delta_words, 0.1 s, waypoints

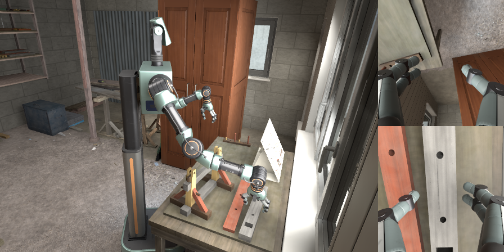R 358 851 967, 14 95 28, 89 0 -45, 76, tips 0 -47 145, 12 46 147, -12 46 147. L 176 711 1771, 15 98 12, -74 3 67, 72, tips 0 45 145, 12 -45 147, -12 -44 146. Base. Camera 915, 1 40 92, 100 -3 0

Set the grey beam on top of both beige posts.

R down 15 away 5 cw 1 close 9t500505500i500496500m500496500 L down 1 away 1 tipaway 0 open 1t500500500i500499500m500500500 B500500500
